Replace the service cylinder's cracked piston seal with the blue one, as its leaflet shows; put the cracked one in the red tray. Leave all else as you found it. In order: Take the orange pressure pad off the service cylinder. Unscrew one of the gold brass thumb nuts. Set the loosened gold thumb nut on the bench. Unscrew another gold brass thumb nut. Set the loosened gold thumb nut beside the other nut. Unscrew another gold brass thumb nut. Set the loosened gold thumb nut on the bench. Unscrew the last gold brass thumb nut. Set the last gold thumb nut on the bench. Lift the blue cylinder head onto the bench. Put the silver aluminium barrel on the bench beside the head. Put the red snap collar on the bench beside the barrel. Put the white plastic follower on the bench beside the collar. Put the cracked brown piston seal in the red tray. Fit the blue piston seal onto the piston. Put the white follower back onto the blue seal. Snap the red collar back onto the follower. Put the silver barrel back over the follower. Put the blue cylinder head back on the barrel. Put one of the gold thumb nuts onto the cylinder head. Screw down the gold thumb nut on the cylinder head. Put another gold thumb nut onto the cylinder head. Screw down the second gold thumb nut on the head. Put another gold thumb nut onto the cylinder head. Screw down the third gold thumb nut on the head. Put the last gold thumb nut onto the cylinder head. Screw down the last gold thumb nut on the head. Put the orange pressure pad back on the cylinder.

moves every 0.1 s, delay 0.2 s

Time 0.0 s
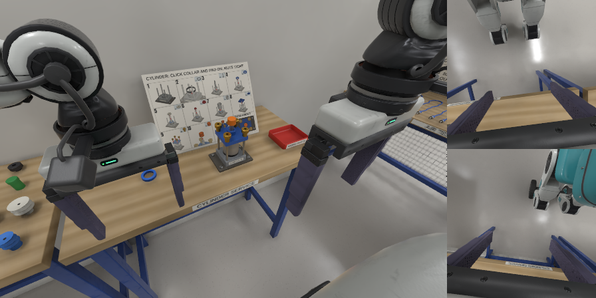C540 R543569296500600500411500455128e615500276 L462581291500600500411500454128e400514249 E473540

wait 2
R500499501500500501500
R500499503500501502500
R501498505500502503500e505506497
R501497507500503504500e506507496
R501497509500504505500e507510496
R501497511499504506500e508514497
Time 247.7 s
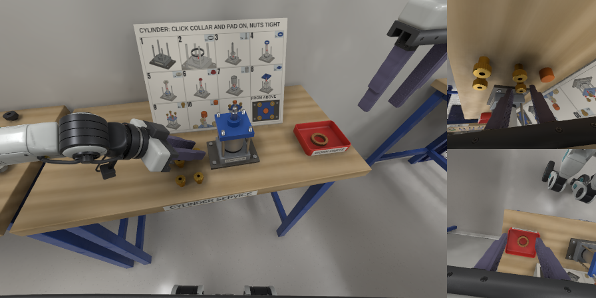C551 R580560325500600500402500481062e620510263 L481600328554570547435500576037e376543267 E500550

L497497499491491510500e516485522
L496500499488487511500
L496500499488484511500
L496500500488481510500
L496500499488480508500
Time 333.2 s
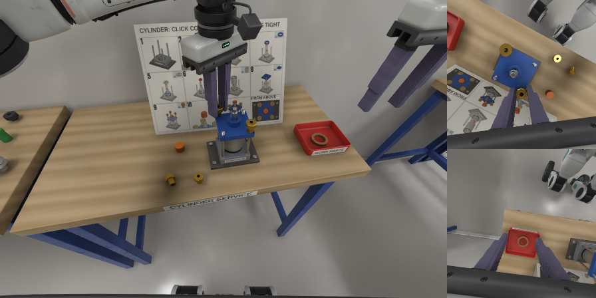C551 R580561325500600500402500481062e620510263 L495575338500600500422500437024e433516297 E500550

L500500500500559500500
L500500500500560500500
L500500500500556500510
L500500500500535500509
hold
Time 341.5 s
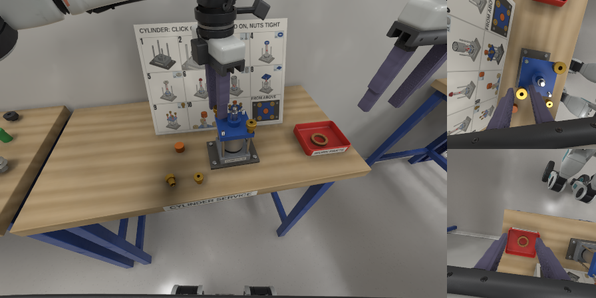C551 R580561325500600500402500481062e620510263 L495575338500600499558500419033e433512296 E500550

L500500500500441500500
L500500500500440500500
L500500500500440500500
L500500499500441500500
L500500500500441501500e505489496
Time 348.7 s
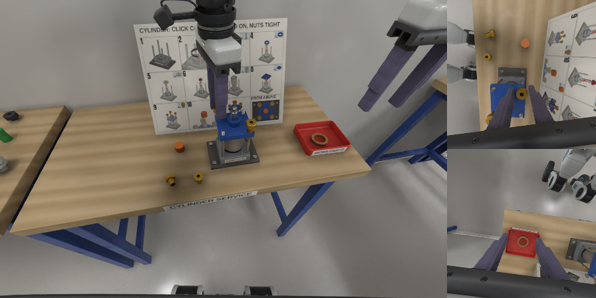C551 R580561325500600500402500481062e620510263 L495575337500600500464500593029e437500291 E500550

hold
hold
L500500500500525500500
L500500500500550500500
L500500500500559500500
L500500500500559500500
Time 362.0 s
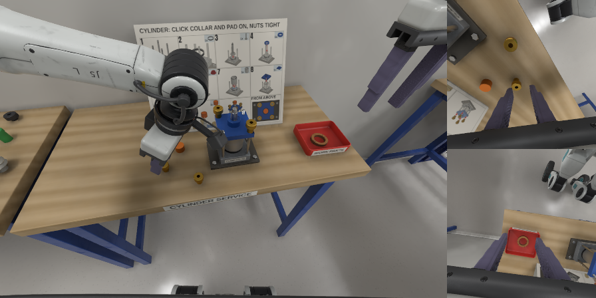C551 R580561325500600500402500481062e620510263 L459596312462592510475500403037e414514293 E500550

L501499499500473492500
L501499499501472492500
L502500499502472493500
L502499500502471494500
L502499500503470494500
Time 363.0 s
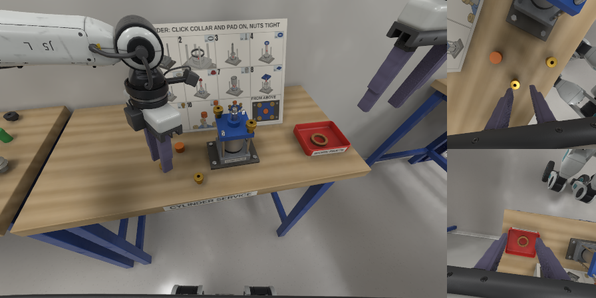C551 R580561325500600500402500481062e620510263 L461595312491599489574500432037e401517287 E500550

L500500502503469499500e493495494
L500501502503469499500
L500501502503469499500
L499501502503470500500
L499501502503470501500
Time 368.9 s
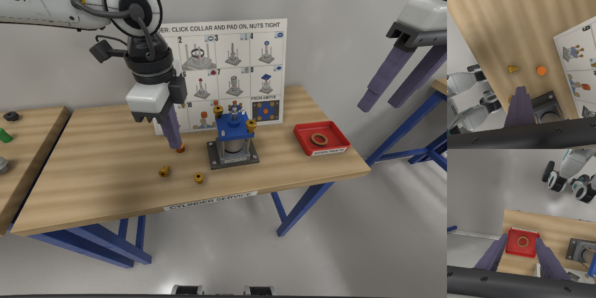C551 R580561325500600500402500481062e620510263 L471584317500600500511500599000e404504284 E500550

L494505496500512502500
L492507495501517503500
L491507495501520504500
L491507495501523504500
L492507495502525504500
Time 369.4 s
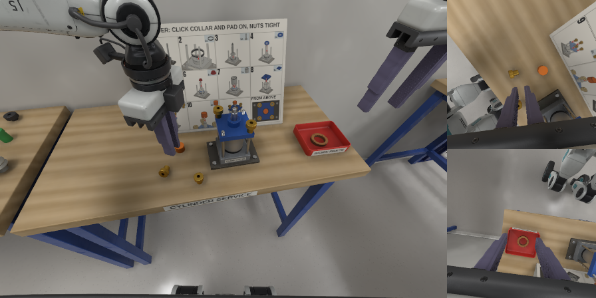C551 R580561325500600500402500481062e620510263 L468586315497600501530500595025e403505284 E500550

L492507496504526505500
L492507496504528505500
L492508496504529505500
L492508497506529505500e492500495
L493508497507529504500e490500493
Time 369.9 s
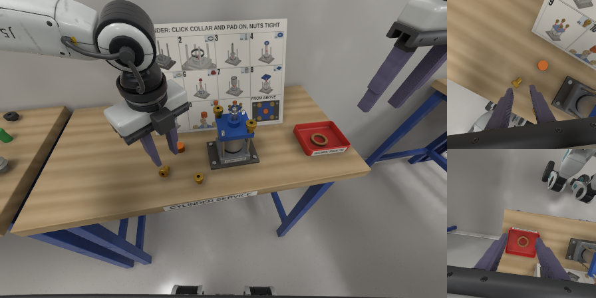C551 R580561325500600500402500481062e620510263 L463590313490599510572500569037e401506283 E500550

L494508498507528503500e487502492
L495508498507527503500
L495508498508525503500
L496509499509523502500
L497510500510520500500
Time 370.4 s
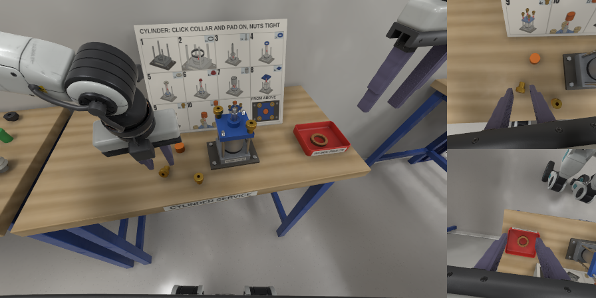C551 R580561325500600500402500481062e620510263 L460594312493596528597500522037e395508280 E500550

L499509500510517500500
L500506501509513500500
L501502501505507500500
hold
hold
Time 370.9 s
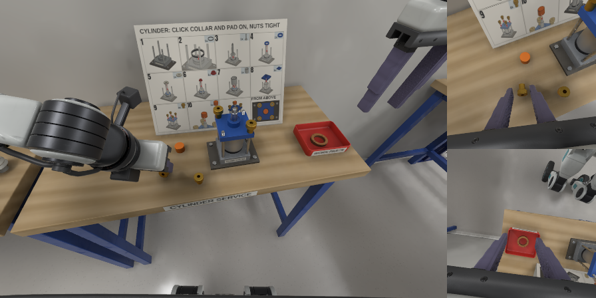C551 R580561325500600500402500481062e620510263 L459598312504590544600500490037e386513275 E500550

L500505500500502500500
L500510500500504500500e497504499
L500515500500503499500e499506501
L500516500
L500513500
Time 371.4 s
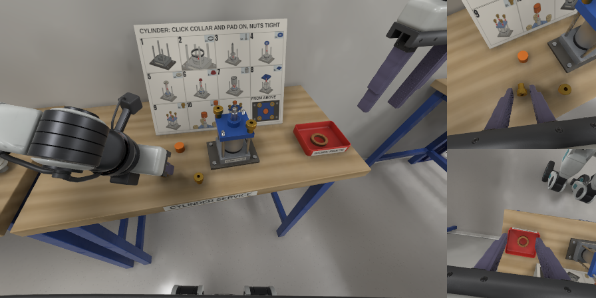C551 R580561325500600500402500481062e620510263 L459601312506589545599500486037e385514274 E500550

L500508500
L500503500
L500501500
hold
L500500500500500500463
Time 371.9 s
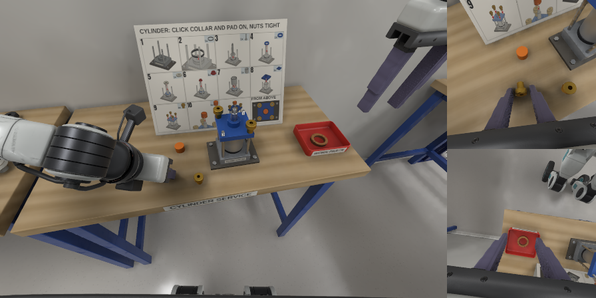C551 R580561325500600500402500481062e620510263 L459606312507589545599500486037e386517276 E500550

hold
hold
hold
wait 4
L500488500
L500476500
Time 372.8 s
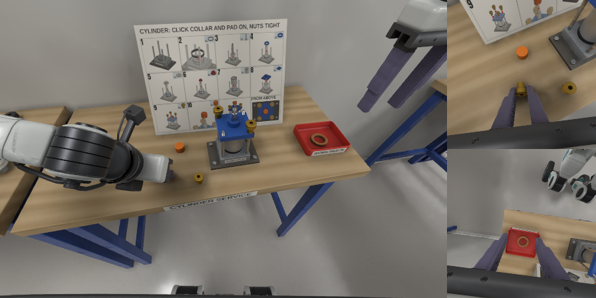C551 R580561325500600500402500481062e620510263 L459606312507589545599500486023e386518276 E500550

L499475499496497501500
L498479498492493501500
L498482498490490501500e508483500
L499484498489489501500e511483502
L499484498489487500500
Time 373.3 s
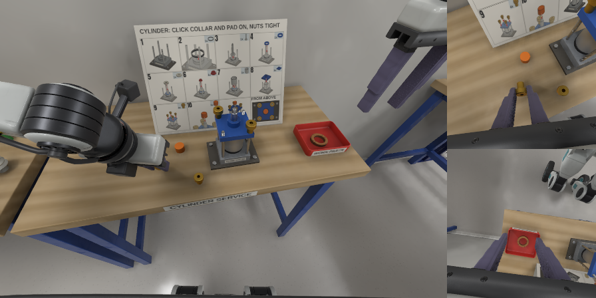C551 R580561325500600500402500481062e620510263 L459596311503593538600500493023e385512274 E500550

L499483497488486499500
L498483497488485499500
L499484498488484498500
L499484499488483497500
L498484499487482497500
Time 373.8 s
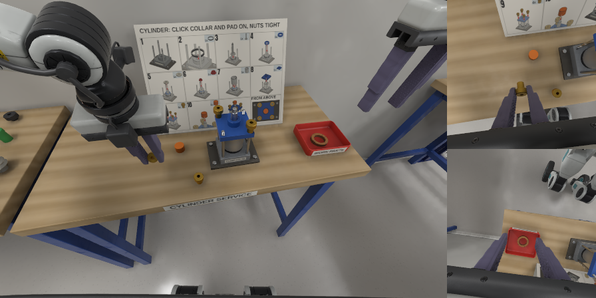C551 R580561325500600500402500481062e620510263 L458587310497598519599500516023e390505275 E500550

L497485501487481496500
L497489503488481495500
L496497506489481493500
L496505507489481492500
L497511506489481491500
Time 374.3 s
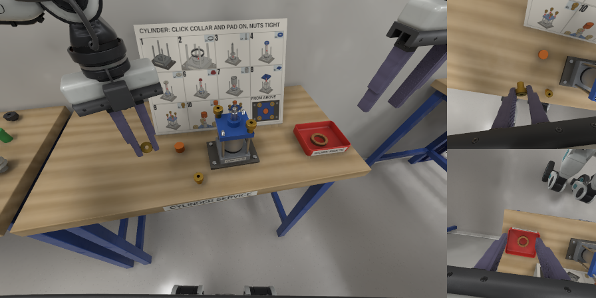C551 R580561325500600500402500481062e620510263 L457579310504600493586500551023e391505275 E500550

L498514505490481491500
L499515505491481490500
L500515504491481489500
L501514504492482488500e488514493
L501514505493484488500e487515491
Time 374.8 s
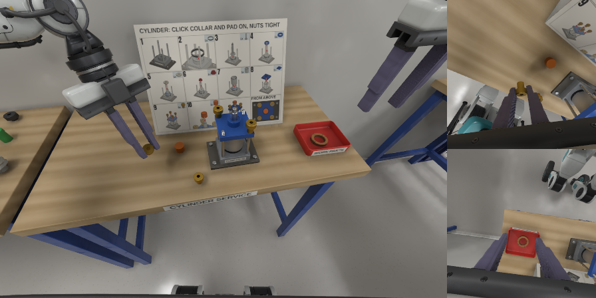C551 R580561325500600500402500481062e620510263 L456585313527594479562500579023e386514275 E500550

L501514505493485487500
L501514504494485487500
L501514504495486487500
L502514504495488487500
L502514504496490486500
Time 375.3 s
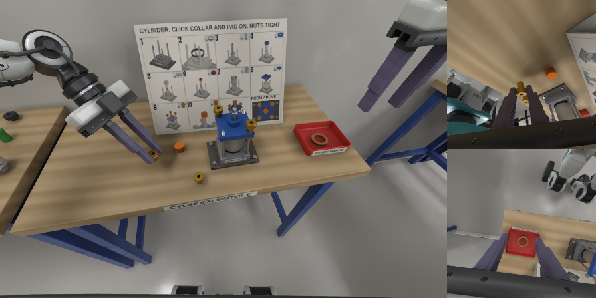C551 R580561325500600500402500481062e620510263 L456593316555581479535500593023e378524270 E500550

L502514503497492487500
L500515502
L500515501500499498500
L500510500
hold
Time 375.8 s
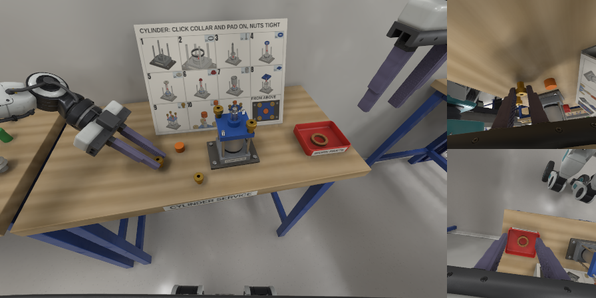C551 R580561325500600500402500481062e620510263 L457601318572568484522500598023e374533265 E500550

hold
L500501500499500500514
hold
L500501500500500501500
hold
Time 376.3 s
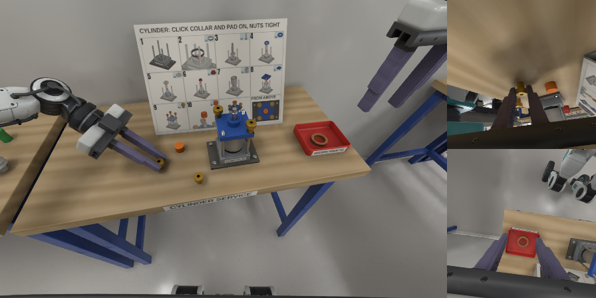C551 R580561325500600500402500481062e620510263 L457603318573567484522500598023e374535266 E500550

hold
hold
L500497500
L500494500
L499492500501499503500
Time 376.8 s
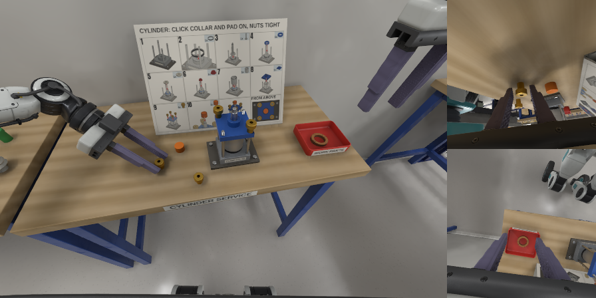C551 R580561325500600500402500481062e620510263 L457603317572568484522500598037e374534266 E500550

L499492500502499509500
L498493500503498516500
L498495501504497522500
L498495501505497525500e513469511
L498495501505496527500e520465516
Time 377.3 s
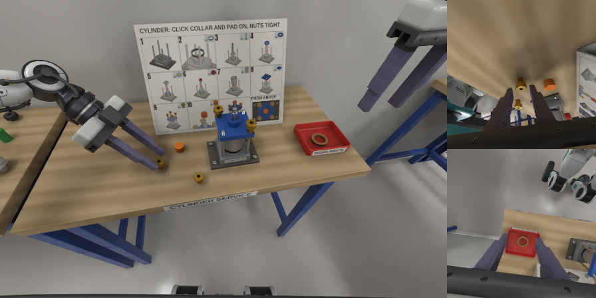C551 R580561325500600500402500481062e620510263 L456599318560579488519500598037e374529265 E500550

L499496500504496527500e527462519
L500498499503496526500
L500500500503497523500
L498503500503497519500
L498503500502498513500
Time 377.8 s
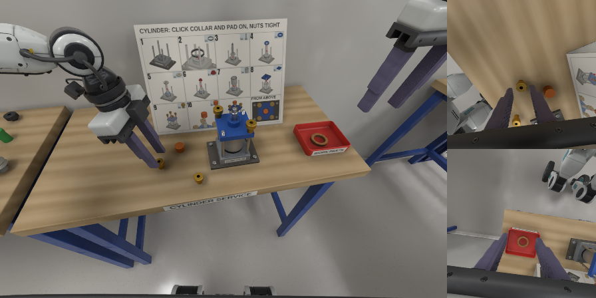C551 R580561325500600500402500481062e620510263 L456597318516599498512500599037e386511274 E500550

hold
hold
hold
L500500500
L500503500
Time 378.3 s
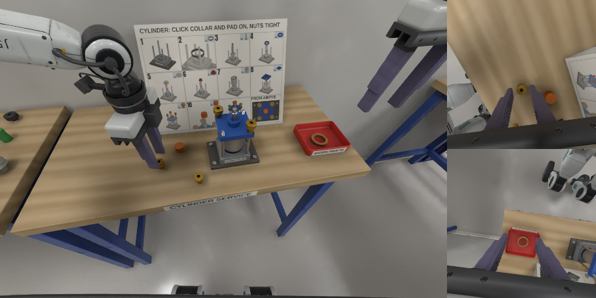C551 R580561325500600500402500481062e620510263 L455598318500600500510500599037e396505279 E500550

L500507500499500500500
L500511500
L500514500
L500514500
L500510499
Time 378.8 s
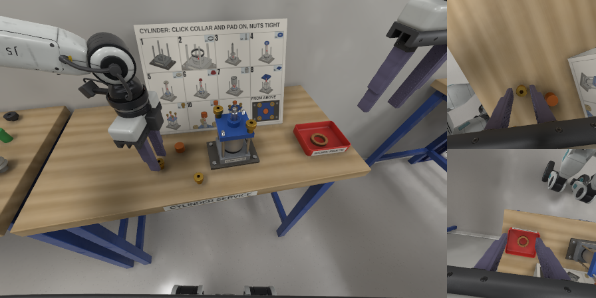C551 R580561325500600500402500481062e620510263 L455602318500600499510501599037e396506280 E500550

L500505499
L500502500
hold
hold
L501500500500500500463
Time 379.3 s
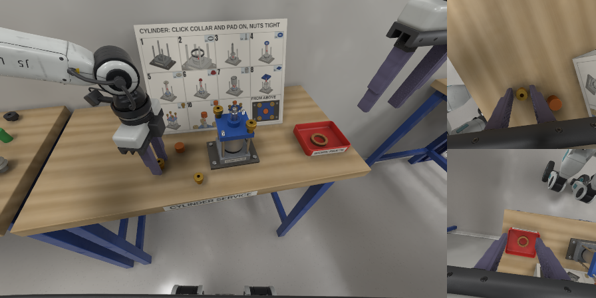C551 R580561325500600500402500481062e620510263 L455606318500600499510501599037e397508282 E500550

hold
hold
hold
hold
hold
hold
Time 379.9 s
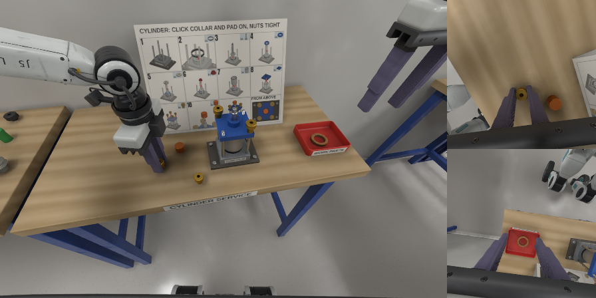C551 R580561325500600500402500481062e620510263 L456606318500600499510501599024e397508282 E500550

hold
L500495500
L500490500
L500482500
L500476500
L506472501500499500500
L514470502500498500500
L522472502500498501500
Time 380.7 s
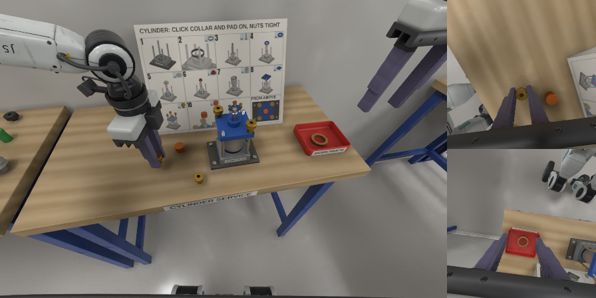C551 R580561325500600500402500481062e620510263 L456599318500600500510500599024e396506280 E500550

L528474502500498501500
L532476502500497500500
L533477503500496499500e528486506
L534479503500496500500
L536481503500496500500
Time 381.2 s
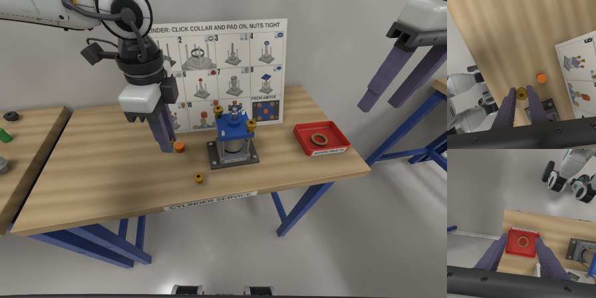C551 R580561325500600500402500481062e620510263 L466585319499600500507500600024e405499282 E500550

L537482503500496499500
L536484503500496499500
L534487503500496500500
L531491503500497500500
L524498502500497500500
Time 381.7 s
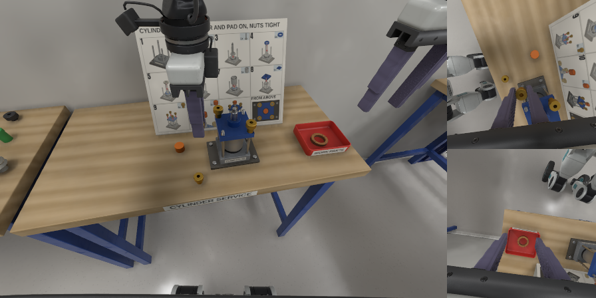C551 R580561325500600500402500481062e620510263 L485574320500600499499501600024e422493285 E500550

L516504501501496500500
L508508501501497499500
L502510501500497499500
L499510500
L500507500500498500500
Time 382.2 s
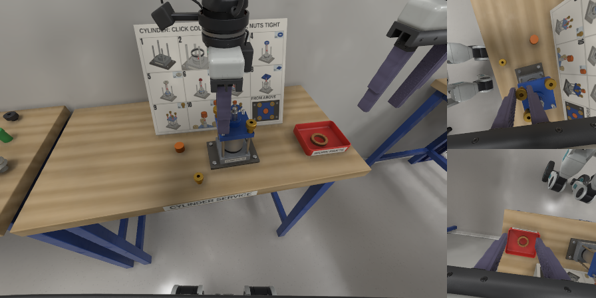C551 R580561325500600500402500481062e620510263 L499573321500600500492500600024e433494287 E500550

L500503500
hold
hold
L500502501500525500500
L500502501500550500500
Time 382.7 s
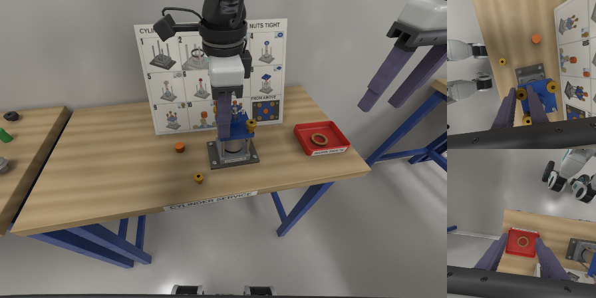C551 R580561325500600500402500481062e620510263 L499575321500600499489501599024e433495288 E500550

L500502501500559500500
L500502501500560499500
L500502501500561499500
L500502501500561499500
L500502501500560499500
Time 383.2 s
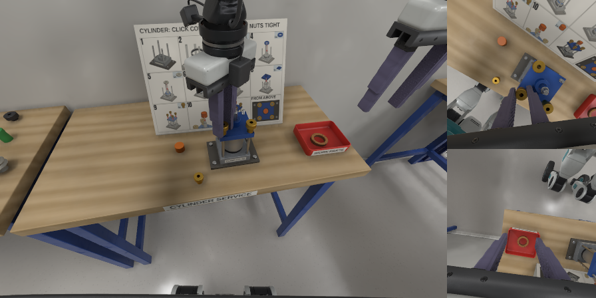C551 R580561325500600500402500481062e620510263 L499575321500600499572501569024e431500291 E500550

L500502501500560500500e497510504
L500502501500561500500
L500502501500561499500
L500502501500560499500
L500502501500560499500
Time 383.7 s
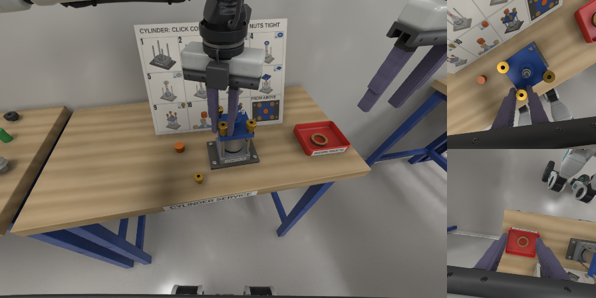C551 R580561325500600500402500481062e620510263 L498575321499600500597500476024e429506294 E500550

L500502501500560500500
L500502501500561500500e499508503
L500502501500561499500
L500502501500560500500
L500502501499560500500
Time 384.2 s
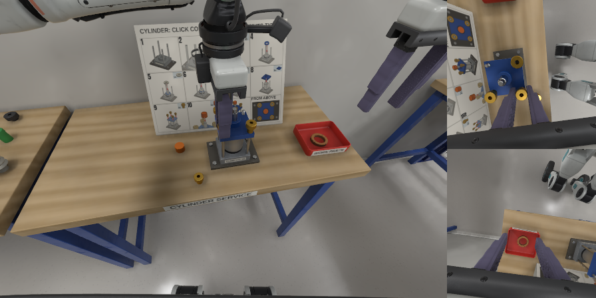C551 R580561325500600500402500481062e620510263 L498576321500600500509500400024e428512296 E500550

L500502501499560500500
L500502501500561500500
L500502500500561500500
L500502500500560500500
L500502500500560500500e500505501
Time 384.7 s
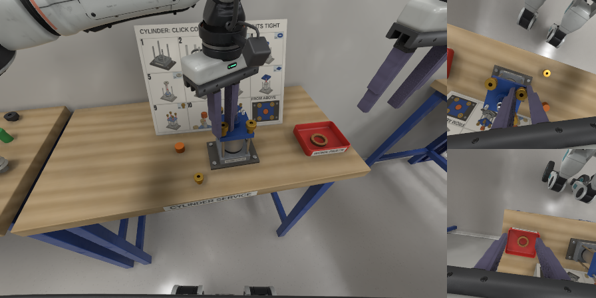C551 R580561325500600500402500481062e620510263 L499576322500600500414500449024e428517297 E500550

L500502500500561500500
L500502500500561500500
L500502500500560500500
L500502500500556500510
L500502501500536500500
